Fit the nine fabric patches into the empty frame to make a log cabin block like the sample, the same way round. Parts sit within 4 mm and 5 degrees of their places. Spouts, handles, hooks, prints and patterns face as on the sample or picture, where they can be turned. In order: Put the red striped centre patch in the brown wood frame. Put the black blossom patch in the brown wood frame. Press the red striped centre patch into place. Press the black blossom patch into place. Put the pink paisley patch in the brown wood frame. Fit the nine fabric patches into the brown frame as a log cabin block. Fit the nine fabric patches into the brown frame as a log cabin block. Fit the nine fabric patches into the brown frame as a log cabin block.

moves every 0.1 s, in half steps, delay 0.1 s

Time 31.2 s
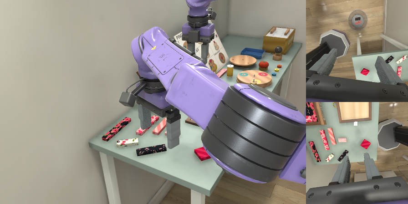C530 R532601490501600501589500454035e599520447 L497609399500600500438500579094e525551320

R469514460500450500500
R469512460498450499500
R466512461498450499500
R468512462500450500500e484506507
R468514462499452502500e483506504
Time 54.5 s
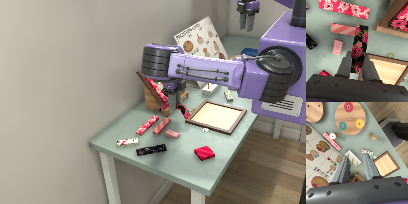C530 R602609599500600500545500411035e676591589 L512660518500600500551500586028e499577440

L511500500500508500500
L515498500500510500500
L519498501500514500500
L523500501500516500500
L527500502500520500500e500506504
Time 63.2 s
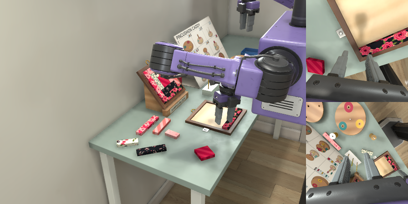C530 R602609599500600500545500411035e676592589 L559672502492600496592509538044e504582457

L474500462496450505510
L473500464496450505500e489484472
L473500464496450505500
L473500464496450505500
L473500464496450505500
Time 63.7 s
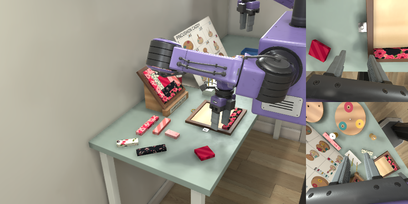C530 R602609599500600500545500411035e676592589 L554672495491599491573513567054e503578452

L473500464495450502500
L473500464495452502500e489488463
L474500462495452502500e489492461
L474500462497450503500
L473500464497450501500
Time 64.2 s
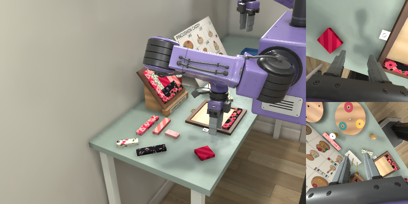C530 R602609599500600500545500411035e676591589 L549672488493599485545517588054e501575445

L473500464497450501500
L473500464498450499500
L473502464500450500500e492496443
L473502464500450500500e492498439
L474502462500452500500e494500438
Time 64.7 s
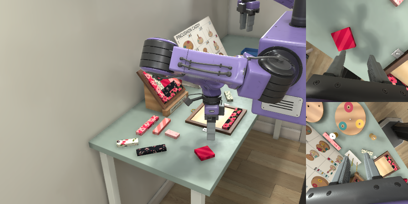C530 R602609599500600500545500411035e676592589 L543672480498598482511518598054e499573435

L474502462500452500500e498498439
L473504464500452500500e501498438
L475506466499454502500e502500445
L478506470497460501500
L486504480498472499500
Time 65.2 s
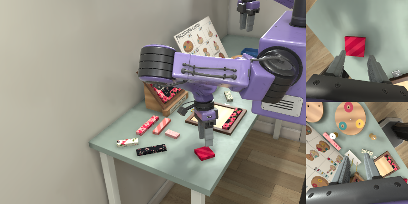C530 R602609599500600500545500411035e676592589 L538673473504598483481518596054e499573422

hold
hold
L498500499
hold
hold
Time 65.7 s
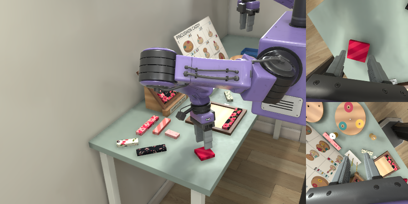C530 R602609599500600500545500411035e676592589 L536673470507598483466519592054e499573418

L500508500
L500518500
L501532498501500503500
L500542500
L498542499
L498534499
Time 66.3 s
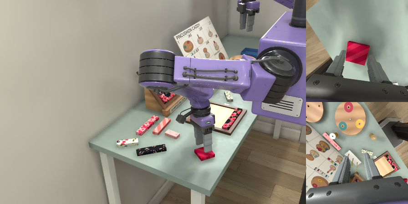C530 R602609599500600500545500411035e676592589 L536678470506598483466518592054e498575420

L500520500e497518503
L501510498
hold
hold
hold
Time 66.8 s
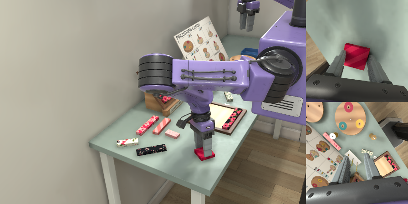C530 R602609599500600500545500411035e676591589 L536682470506598483466518592054e498578421

L500502500500500500465
hold
L497506503502500501500
hold
hold
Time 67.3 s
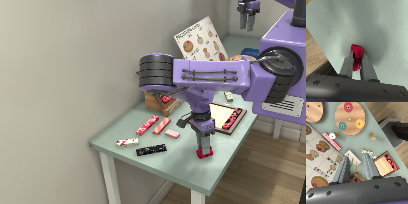C530 R602609598500600501545501411035e676591589 L536681470506598482466519592021e498578421

L499508504502500501497
hold
hold
hold
L497506507504500500500
L496500509
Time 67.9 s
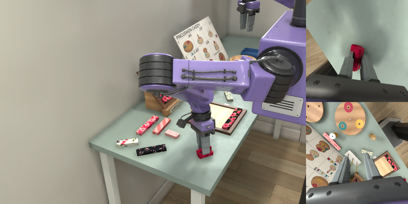C530 R602609598500600501545501411035e676592589 L536681470506598482466519592021e498577421

L496488509504498500500
L498474506
L499466502
L501468498
L501480498
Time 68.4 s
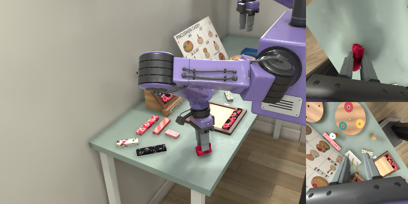C530 R602609599500600500545500411035e676591589 L535677471506599484465517592021e498575420

hold
hold
hold
hold
hold
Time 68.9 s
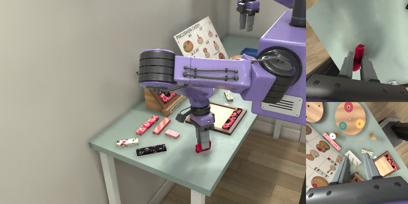C530 R602609599500600500545500411035e676591589 L535676471506599484465517592021e498574419

L507490505500498500500
L514480514498496499500
L525468534498488499500e501484535
L535464553496482499500e504482562
L549470577494474498500e505486590
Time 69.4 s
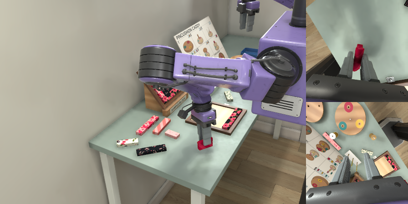C530 R602609598500600500545500411035e676591589 L538672474507598484462518591021e499572421

L561480597493468495500e512492617
L570490611493464495500e520498630
L574496617494462493500e527508629
L574498619494462493500e534514623
L574500617496460494500e538518612
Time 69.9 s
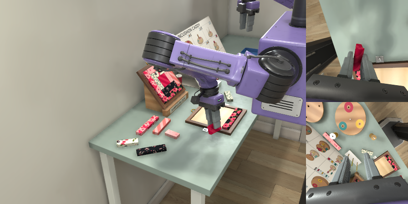C530 R602609599500600500545500411035e676592589 L550669494513597481443523579021e502570443

L574502619498460495500e543524605
L572506617499460497500e547524598
L565510607499464497500
L557514591501468498500
L540516567501476498500
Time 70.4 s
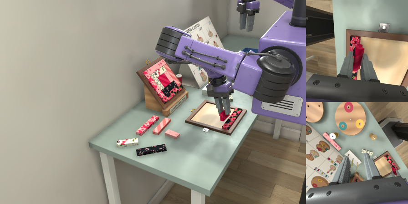C530 R602609599500600500545500411035e676591589 L565670517521596483425527560021e510574465

L526518544503484499500
hold
L505508510502496501500
L501502503
hold
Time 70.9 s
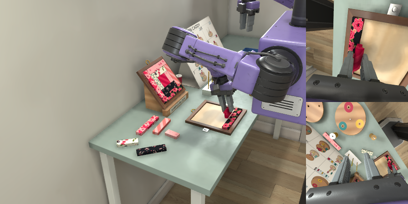C530 R602609599500600500545500411035e676591589 L570672524523596486420527553021e516577472

hold
L496508500
L492516503500498500500
L487520506
L486518508
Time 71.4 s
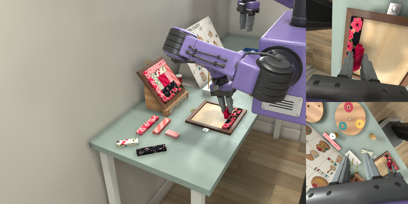C530 R602609599500600500545500411035e676591589 L569674525522596486419527553021e516578473

L481514510e496518499
L480512512e496518499
L477512515501500503500
L477510515503500503500
L477510515504500506500
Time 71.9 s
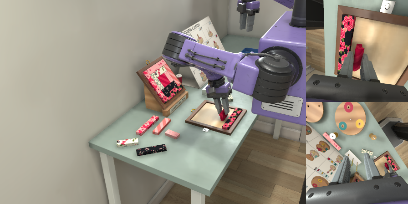C530 R602609599500600500545500411035e676592589 L565677527522597486419526552021e515581473

L477510515504500506500
L478512513505500509500
L480514514505500509500
L482516512505500509500
L488518508504500506500
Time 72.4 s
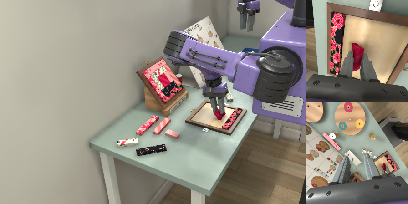C530 R602609598500600501545501411035e676591589 L561677530518598489418521553021e516580473

L494518504
hold
L497508501
L492504503502500501510
L489506506
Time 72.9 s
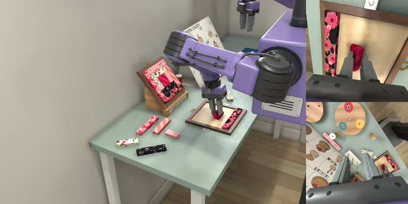C530 R602609598500600500545500411035e676592589 L559679531516598490417519553022e516581474

L486506508502500501510
L486506508
L488506508500500500510
hold
L495504502
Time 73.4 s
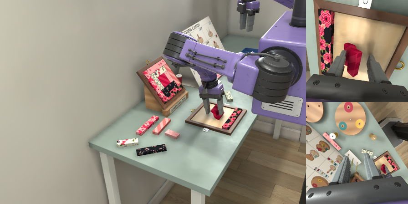C530 R602609599500600500545500411035e676592589 L557680533516598490417518553051e516581474

hold
hold
hold
hold
L501498498
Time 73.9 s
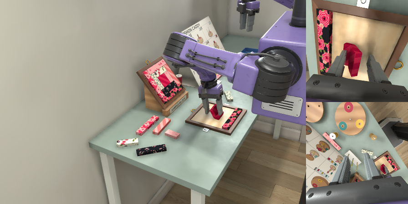C530 R602609599500600500545500411035e676592589 L556680533516598490418519553051e516582474

L501494498e497500497
L501486498e497496497
L500478500e496490494
L502474501e498484495
L500476500e498486495
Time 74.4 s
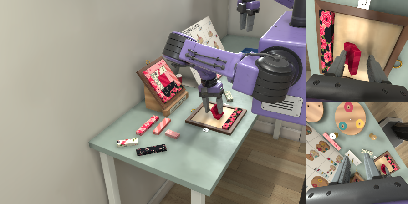C530 R602609599500600500545500411035e676592589 L556678533516598490417518553051e516581473

hold
hold
L500498500
hold
hold
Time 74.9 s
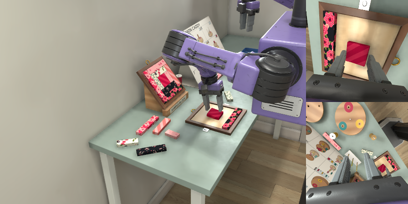C530 R602609599500600500545500411035e676592589 L556675533516598490418518553051e515580473

L500500500501500503469
L501504498507500509500
L503508499511498517500
L503512497515498523500
L505516498516496526500
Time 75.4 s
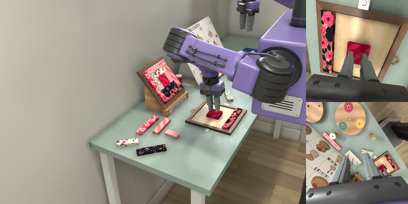C530 R602609599500600500545500411035e676592589 L556676533512599493417514554020e516578473

L503516497512498520500
L503514499
L501510498
hold
hold
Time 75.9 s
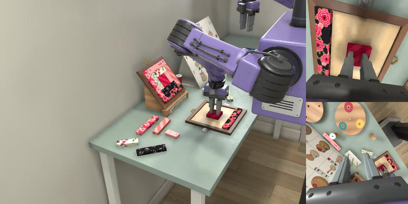C530 R602609599500600500545500411035e676592589 L557679532500600500415500553020e520573476

L503500497
L506500496500502500500
L509500495500504500500
L511502494
hold
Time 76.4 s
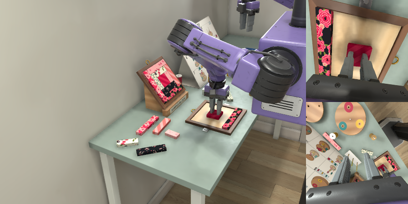C530 R602609599500600500545500411035e676592589 L558679532500600500416499554020e520573476

L506502496500502500500
L503500497e496506499
L503494499
L503486499500500500533
L500474500
